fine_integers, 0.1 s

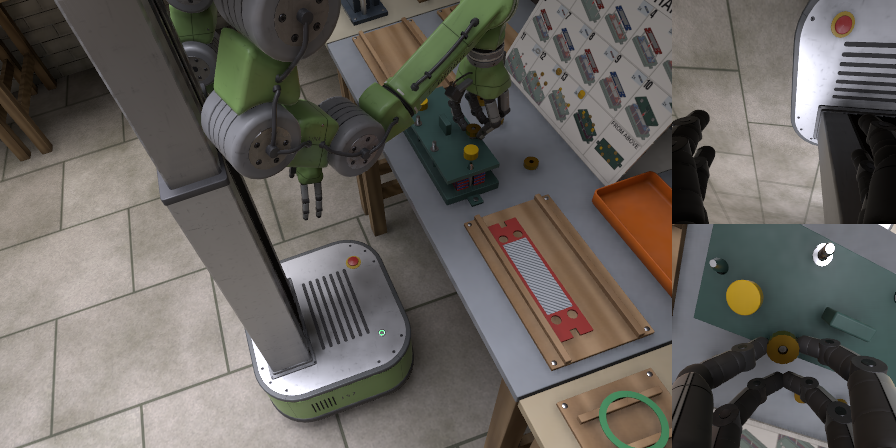R 411 -89 886, 0 0 -100, -41 91 0, 22, tips 18 -19 146, 18 19 146, -18 4 146, -18 -6 146. L 66 215 525, -24 12 -96, -2 -99 -12, 126, tips 18 74 147, 18 -74 147, -18 -74 147, -18 74 147. Base. Camera 22 -769 1601, 7 62 -78, 94 -29 -15
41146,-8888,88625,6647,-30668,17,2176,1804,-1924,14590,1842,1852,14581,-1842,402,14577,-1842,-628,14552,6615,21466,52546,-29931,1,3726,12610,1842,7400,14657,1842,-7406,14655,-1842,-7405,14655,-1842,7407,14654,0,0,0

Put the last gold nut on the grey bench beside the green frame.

41171,-8873,88902,6648,-30674,21,656,1804,-124,13890,1842,-548,13581,-1842,-1998,13176,-1842,1672,13252,6623,21479,52540,-29932,-1,3706,12610,1842,7400,14658,1842,-7408,14654,-1842,-7408,14654,-1842,7407,14654,9,-3,1
